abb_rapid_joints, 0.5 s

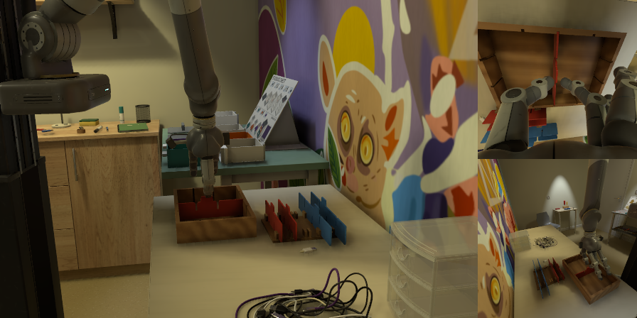R joints 17 45 13 128 -11 10 -102, 446 5 99, -1 14 -99, -17 98 14, 11, tips 0 -18 175, 30 108 170, 0 16 178, -30 110 169. Torso joints 872. Camera 562 -1250 482, -2 97 -24, 100 2 -2
MoveAbsJ [17.1,45.2,12.8,128.2,-10.8,10.3,-102.3], vmax, fine, tool0;
g_MoveTo 10.7;
Set_thumb [0.0,-18.1,175.4];
Set_index [30.3,107.9,169.7];
Set_middle [0.0,15.9,177.7];
Set_ring [-30.3,109.7,168.8];
Set_torso [872.4];

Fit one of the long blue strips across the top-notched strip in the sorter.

MoveAbsJ [10.5,44.8,7.2,117.5,-1.5,21.0,-92.9], vmax, fine, tool0;
g_MoveTo 13.1;
Set_thumb [0.0,-19.2,175.5];
Set_index [30.3,123.6,158.1];
Set_middle [0.0,16.8,177.6];
Set_ring [-30.3,125.3,157.0];
